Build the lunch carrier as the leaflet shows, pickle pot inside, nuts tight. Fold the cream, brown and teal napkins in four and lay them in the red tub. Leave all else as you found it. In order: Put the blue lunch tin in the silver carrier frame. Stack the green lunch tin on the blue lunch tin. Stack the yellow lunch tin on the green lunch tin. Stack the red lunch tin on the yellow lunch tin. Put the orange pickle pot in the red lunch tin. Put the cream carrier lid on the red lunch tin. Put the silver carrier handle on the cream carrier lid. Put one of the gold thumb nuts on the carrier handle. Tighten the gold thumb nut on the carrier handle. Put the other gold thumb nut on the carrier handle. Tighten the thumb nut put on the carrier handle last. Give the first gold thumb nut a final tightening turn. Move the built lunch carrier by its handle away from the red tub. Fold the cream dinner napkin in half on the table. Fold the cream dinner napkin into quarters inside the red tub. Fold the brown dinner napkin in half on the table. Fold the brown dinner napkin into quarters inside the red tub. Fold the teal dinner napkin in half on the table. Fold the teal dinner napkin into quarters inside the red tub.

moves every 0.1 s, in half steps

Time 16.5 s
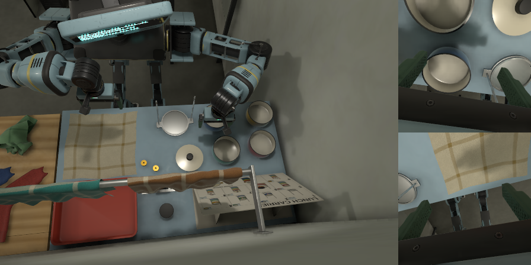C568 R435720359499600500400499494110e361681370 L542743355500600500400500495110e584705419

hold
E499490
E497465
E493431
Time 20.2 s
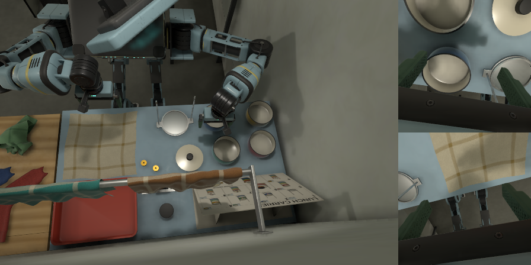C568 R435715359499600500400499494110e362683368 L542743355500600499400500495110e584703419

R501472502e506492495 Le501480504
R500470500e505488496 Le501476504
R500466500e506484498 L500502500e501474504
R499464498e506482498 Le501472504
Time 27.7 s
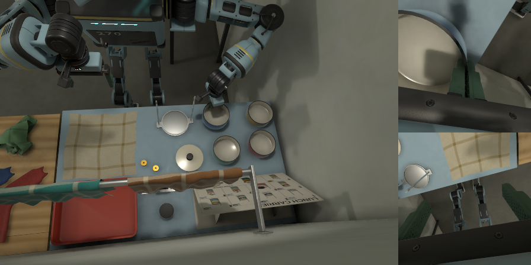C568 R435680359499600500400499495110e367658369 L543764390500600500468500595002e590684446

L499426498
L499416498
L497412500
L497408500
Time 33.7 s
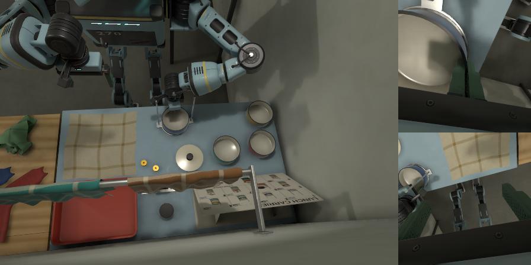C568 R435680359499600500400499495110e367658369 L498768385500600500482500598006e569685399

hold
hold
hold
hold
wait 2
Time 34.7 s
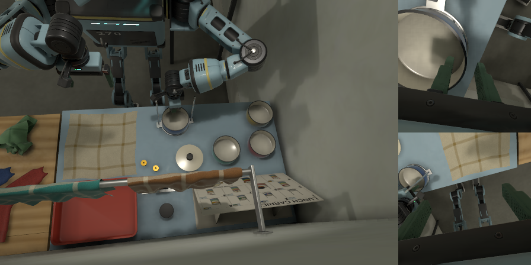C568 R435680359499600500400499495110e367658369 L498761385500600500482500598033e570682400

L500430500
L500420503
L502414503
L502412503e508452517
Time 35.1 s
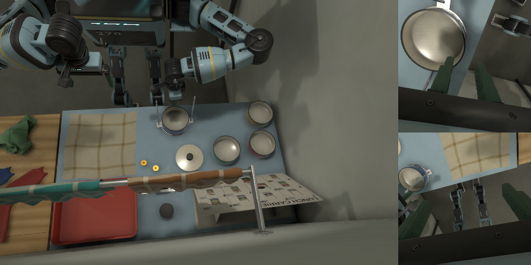C568 R435680359499600500400499495110e367658369 L498746385499600500482500598033e572674403

Re500502500 L507414502e508452519
L514418502
L530434502500498500500
L548452502
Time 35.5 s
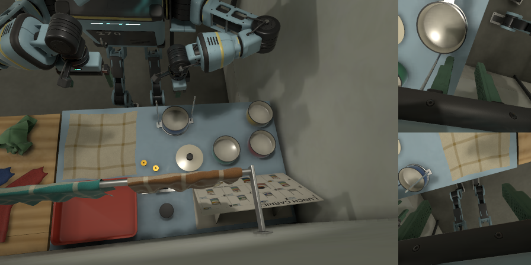C568 R435680359499600500400499494110e367659369 L503727386499600500481500598033e576666410

L568470502502496499500
L581484499500496497500
L588492498499496498500
L587496494500496500500
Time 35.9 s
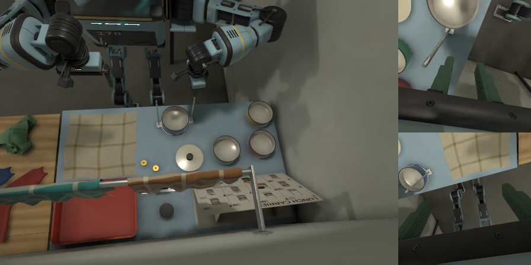C568 R435680359499600500400499494110e367659369 L521723386500600500478500598033e585670427

L583506485502494499500
L576516473500492497500
L566524458499492498500
L560532444499490498500e500504503
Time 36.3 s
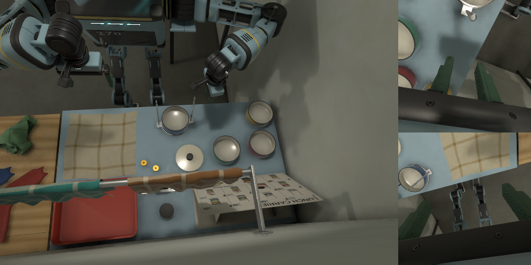C568 R435680359499600500400499495110e367659369 L537727378500600500473500596033e588675437

L557538439500490500500e496500488
L552540438500490500500e494502479
L547546440499492498500e493504472
L539552440499492498500
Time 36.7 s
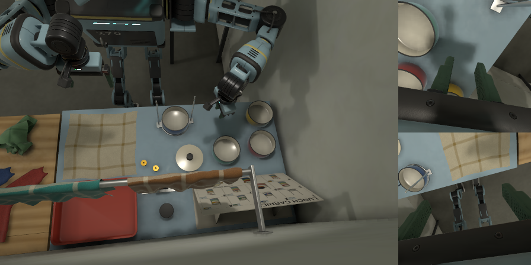C568 R435680359499600500400499495110e367659369 L548737365500600500466500594033e587675433

L529562443499492498500
L517568448500494500500
L511568453500494500500
L507564458
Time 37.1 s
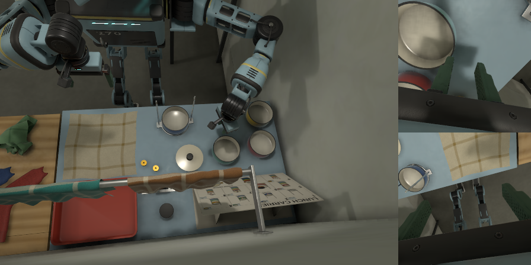C568 R435680359499600500400499495110e367658369 L553751354500600501462499592033e584678424

L505552468497496500500
L504536479e490504478
L501518489
hold
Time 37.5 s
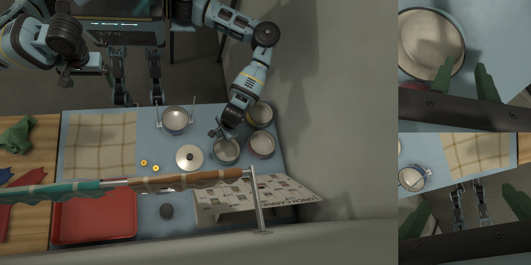C568 R435680359499600500400499495110e367659369 L553758350500600500460500592033e582679418

hold
hold
L500508500
L500516500
L500526500
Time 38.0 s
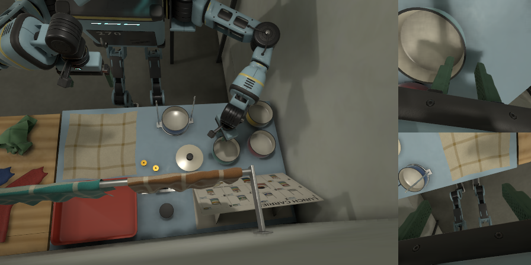C568 R435680359499600500400499494110e367659369 L553760350500600500460500592033e582680418

L497532500500500500497
L497536500
L499534498
L500528500
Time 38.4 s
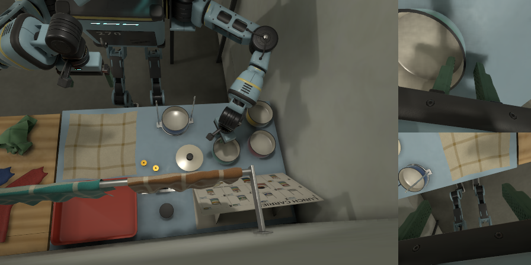C568 R435680359499600500400499494110e367659369 L553767350500600500460500592030e581683416

L498520501
L500510500
hold
L500500500
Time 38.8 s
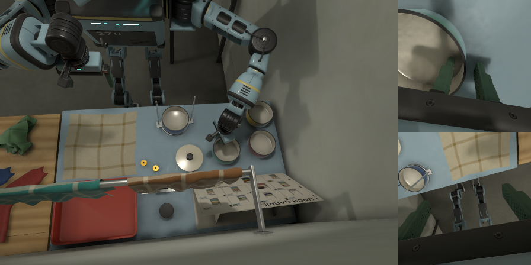C568 R435680359499600500400499494110e367659369 L553770350500600500460500592030e581684416

L500500500501500502469
L500500500
L500500500500500500500
hold
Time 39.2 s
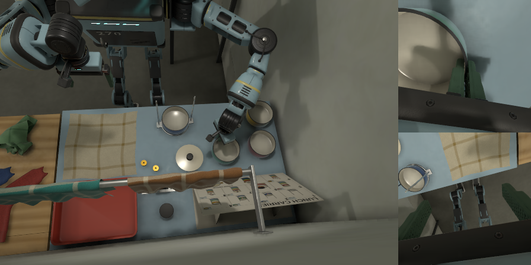C568 R435680359499600500400499495110e367659369 L553770350500600500460500592004e581684416

hold
hold
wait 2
L500490500
L498476501
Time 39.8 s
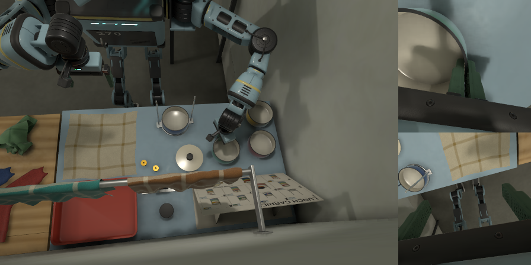C568 R435680359499600500400499495110e367659369 L553769350500600500460500592003e581684416

L497458500
L495444504
L492432512500502500500e508472517
L487424516500504500500
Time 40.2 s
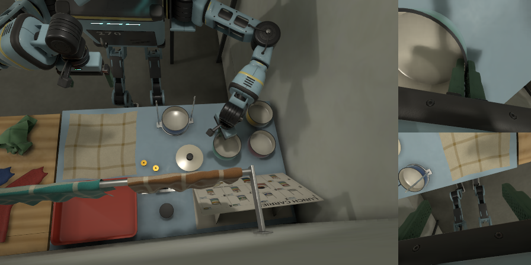C568 R435679359499600500400499494110e367659369 L551755352500600500461500592003e582680419

L483420521500504500500
L480420526500506500500
L478416527500506500500
L477416526500506500500
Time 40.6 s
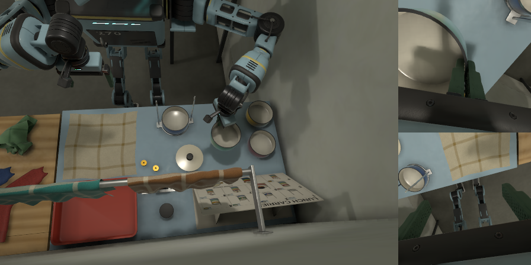C568 R435680359499600500400499494110e367659369 L547737357500600500465500594003e584675424

L474418526502506499500
L470420527500506500500e499474508
L466422527500506500500e499470508
L464424529500506500500
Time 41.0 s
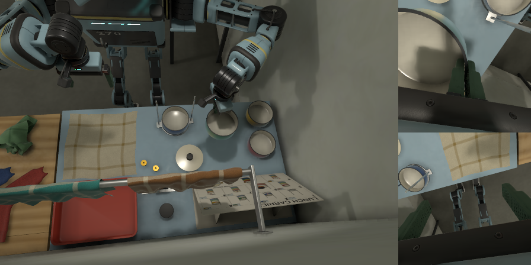C568 R435680359499600500400499495110e367658369 L540720363500600500469500595003e585670427

L460426530500506500500
L456428528500506500500
L450442530500506500500
L441456532500506500500
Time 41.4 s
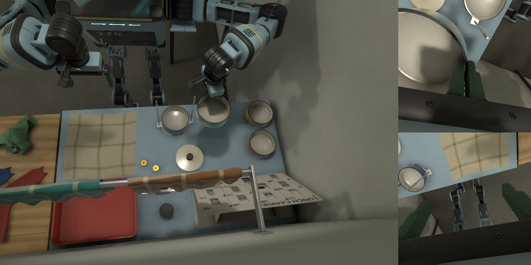C568 R435680359499600500400499495110e367659369 L530706370500600500474500596003e583665425

L432470534501506502500
L425482534501506502500e482470474
L421488535500506500500e474464467
L418492535500506500500
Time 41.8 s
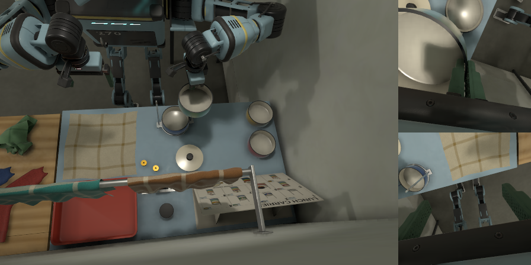C568 R435680359499600500400499495110e367658369 L513702378501600501478500598003e579658419

L424498533500506500500
L434502530498506501500
L449512523
L467522516501502502500
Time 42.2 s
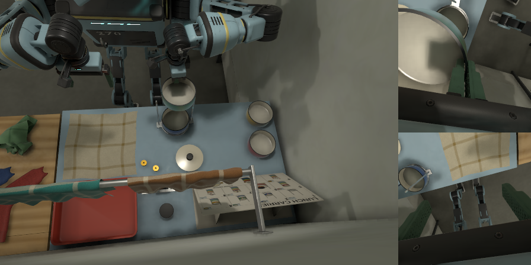C568 R435680359499600500400499495110e367659369 L500704384500600500481500598003e573654411

L483536508501502502500e493504488
R500500500 L494550502
L500562500
L500574500
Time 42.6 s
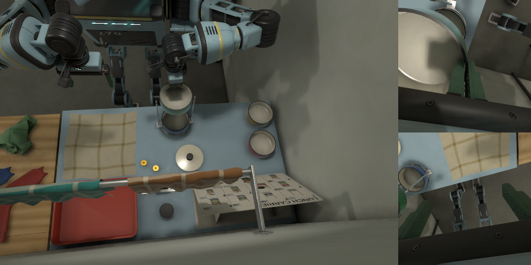C568 R435680359499600500400499494110e367659369 L498716384500600501482499598003e572657408

L500582500
L500586500e499532486
L500586500
L501582502
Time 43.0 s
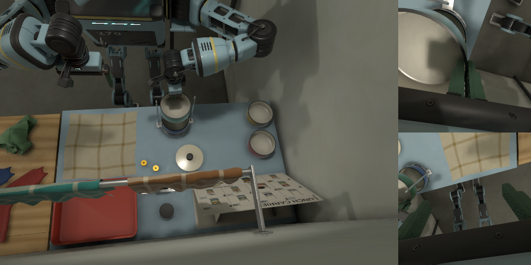C568 R435680359499600500400499495110e367658369 L498735384500600501482499598003e572665405

L501576502
L500566500
L498554501
L500544500e495514491
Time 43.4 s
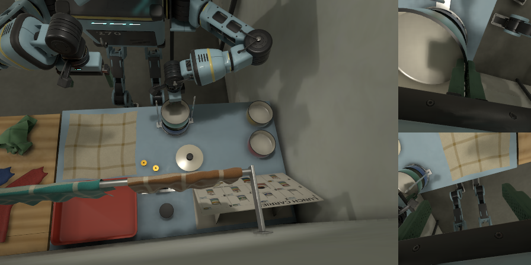C568 R435680359499600500400499495110e367658369 L498749385500600501482499598003e571673402

L500532500e498510494
L500518500
L500508500
hold
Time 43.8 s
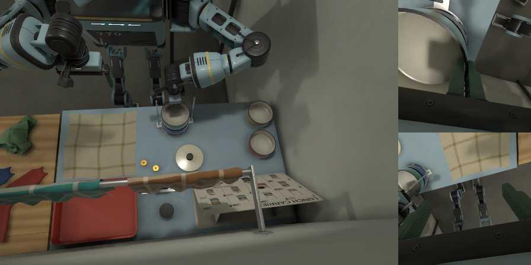C568 R435679359499600500400499495110e367659369 L498753384500600501482499598003e571675401

hold
hold
L501502502
L501504502499500498500
L501506502
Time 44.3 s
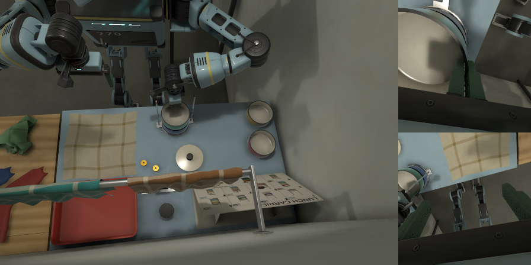C568 R435680359499600500400499494110e367659369 L499754385500600500482500598003e571676401

L501508502
L500508500
L500508500
L500508500
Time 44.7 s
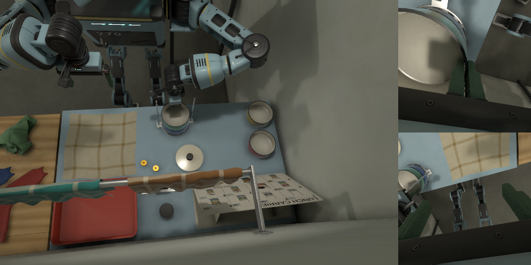C568 R435680359499600500400499495110e367659369 L499756385500600500482500598003e570677401

L500506500
hold
hold
L500502500500500500530
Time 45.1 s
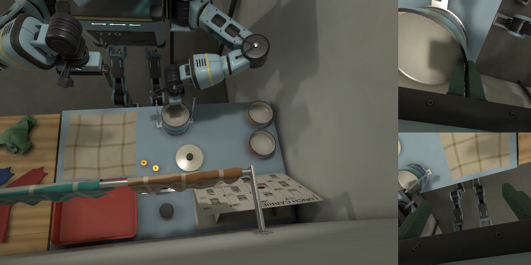C568 R435680359499600500400499495110e367659369 L499756385500600500482500598003e570677401

hold
hold
hold
hold
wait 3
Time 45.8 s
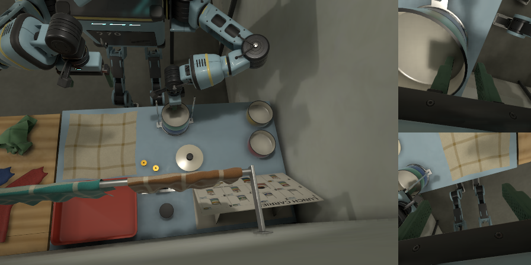C568 R435680359499600500400499495110e367659369 L499757385500600500482500598033e570677401

L500488500
L500474500
L500458500
L501444502
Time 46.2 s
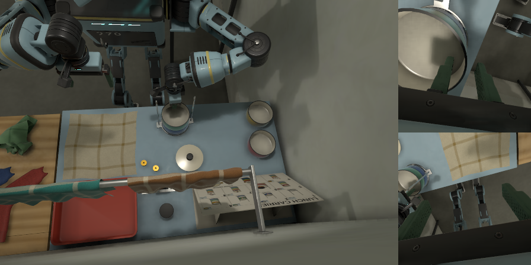C568 R435680359499600500400499495110e367659369 L499751385500600500482500598033e571675402

L501430502e507460515
Re498496501 L503422500e507454518
L507420502
L518426506500498500500
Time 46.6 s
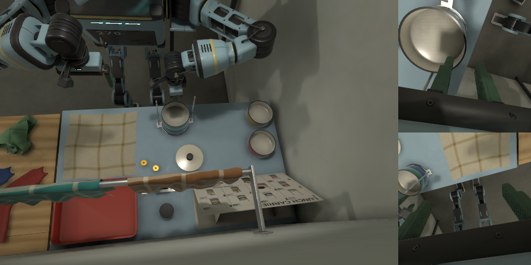C568 R435680359499600500400499494110e367659369 L499735385500600500482500598033e573666406

L535436505500496500500
L552456507
L572474507500494500500
L585486507500492500500
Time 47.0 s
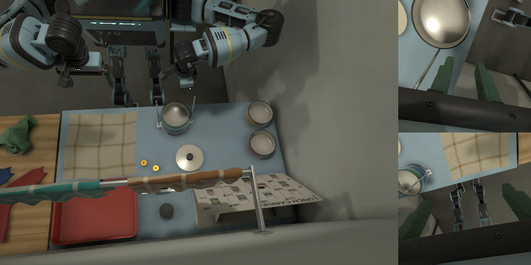C568 R435680359499600500400499495110e367658369 L510724387500600499479501598033e581666420

L590494510500492500500
L590500510502490499500
L590508507502486499500
L589516506502482499500
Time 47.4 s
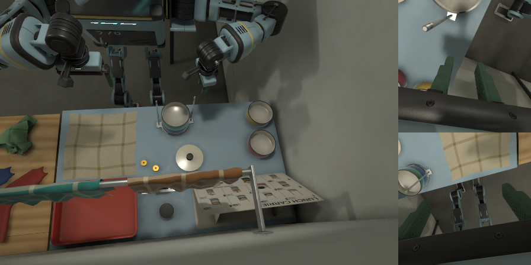C568 R435680359499600500400499494110e367658369 L530724389499600500471500596033e589674440

L586526505500478500500
L585532504499476498500
L586534505500474497500
L586534505502474499500e498530558
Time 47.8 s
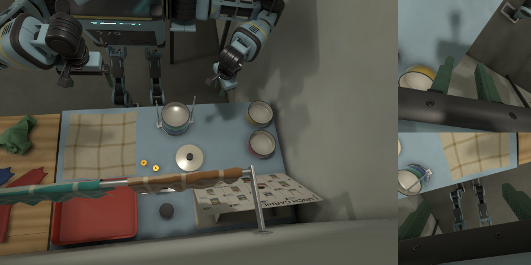C568 R435680359499600500400499494110e367658369 L549731390499600500454500589033e590681456

L585536504500474500500e496530552
L583536505499474498500e495526545
L581538505499474498500
L578546504500474500500
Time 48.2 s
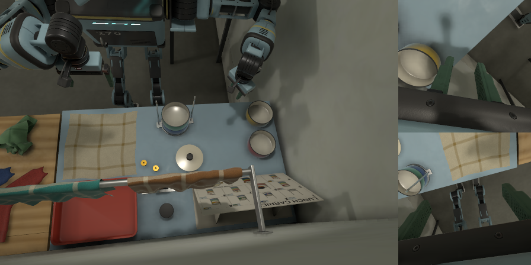C568 R435679359499600500400499494110e367658369 L568739391499600500438500578033e590687466

L575552504502476499500
L569558503500478497500
L562558504499478498500
L555554505500480500500
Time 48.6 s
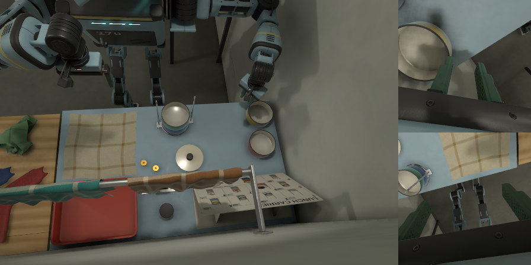C568 R435680359499600500400499494110e367658369 L583751392500600500425500566033e589688469

L542542502500486500500e499508498
L528530500499490498500e500506500
L516516500
hold
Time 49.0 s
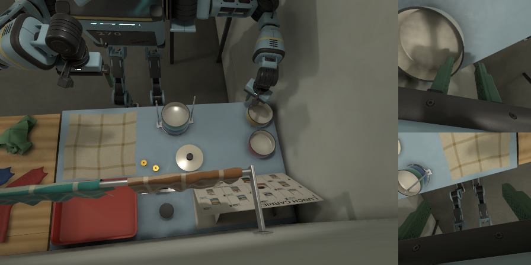C568 R435680359499600500400499495110e367659369 L590758392500600500420500560033e589688469

hold
hold
L499506498
L499516498500500500497
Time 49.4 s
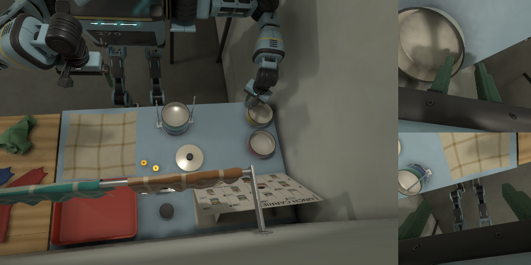C568 R435680359499600500400499495110e367658369 L590759392500600500420500560033e589688469

L499526498
L500532497
L500536497
L500534497
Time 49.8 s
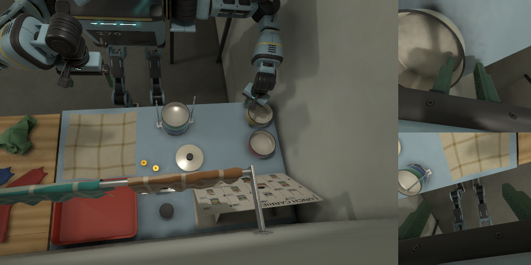C568 R435680359499600500400499494110e367659369 L590766392500600500420500560030e590687466

L502528499
L500520497
L500510500
hold
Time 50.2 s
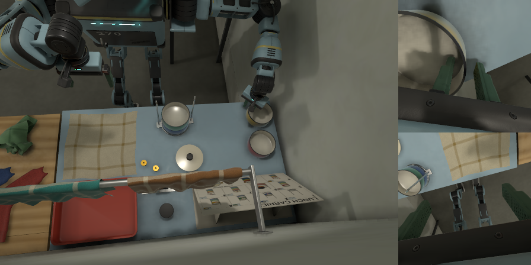C568 R435680359499600500400499494110e367659369 L590770391500600500420500560030e590687464

L500500500
L500500500500500500469
hold
hold
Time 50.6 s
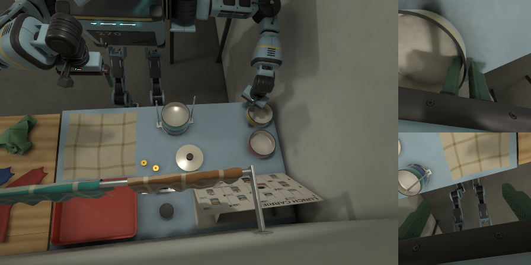C568 R435680359499600500400499495110e367659369 L590770391500600500420500560007e590687464

hold
hold
hold
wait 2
L499488498
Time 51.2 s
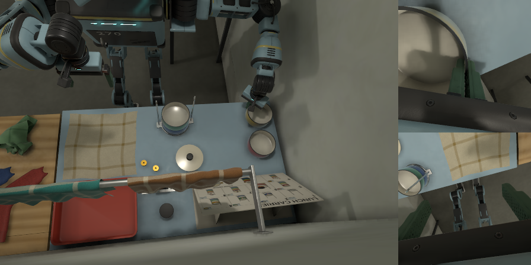C568 R435680359499600500400499495110e367659369 L590770391500600500420500560003e590687464

L497474500
L494458499500502500500
L490444498500504500500
L479432496500508500500
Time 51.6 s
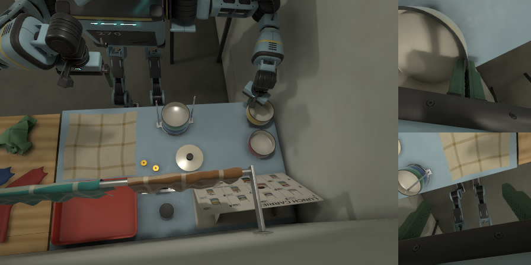C568 R435680359499600500400499495110e367659369 L588759391500600500421500561003e589687467

L469428497500510500500
L459424494500514500500
L453422492500516500500
L450422492500516500500
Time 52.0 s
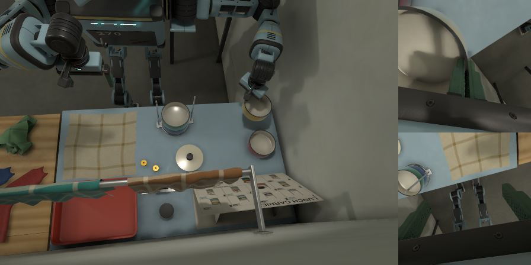C568 R435680359499600500400499495110e367659369 L579743390500600500428500570003e589686467

L450422492500518500500
L448424493500518500500
L445426493500518500500
L441430491500518500500
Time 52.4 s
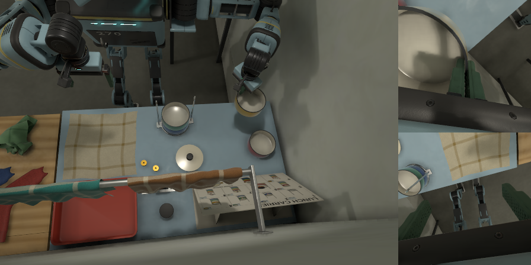C568 R435680359499600500400499494110e367659369 L567726388500600500438500579003e590684463

L437434492501518502500
L433438493500520503500
L428442493498520501500
L425444493500520500500
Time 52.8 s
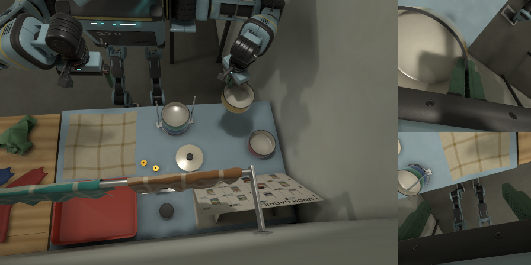C568 R435680359499600500400499494110e367659369 L552713387499600500451500587003e590679453

L424448492500520500500e492464442
L421456491500520500500e489458442
L419466495500518500500e487458442
L413476498498516501500e483462440
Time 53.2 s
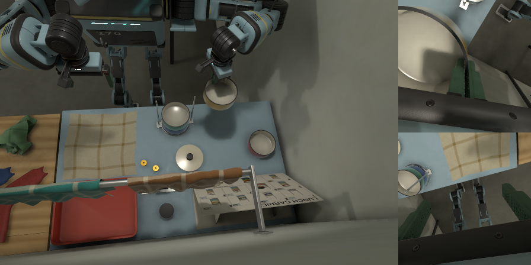C568 R435680359499600500400499495110e367658369 L534704385500600500464500593003e588671440

L409484498498514501500e477460436
L409492498500514500500e471460431
L408494497500514500500e467460429
L409494498500514503500e461462432
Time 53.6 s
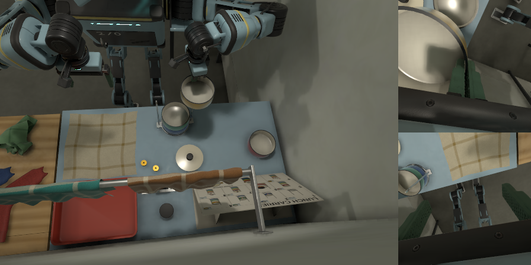C568 R435680359499600500400499495110e367659369 L514702385500600500474500597003e582662424

L412496499500514503500e458464434
L428506499498512501500e461474444
L448516498498508501500e470486460
L470530498500504500500
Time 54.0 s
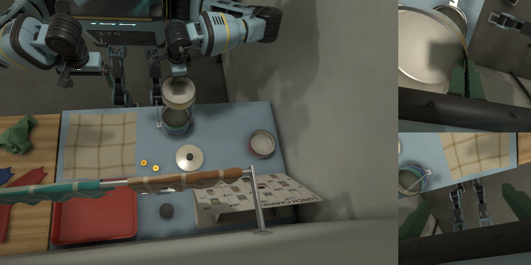C568 R435680359499600500400499495110e367659369 L500704385500600500482500598003e574656412

L487542500500502500500
L496556501
L498568501
L500578500e504528492
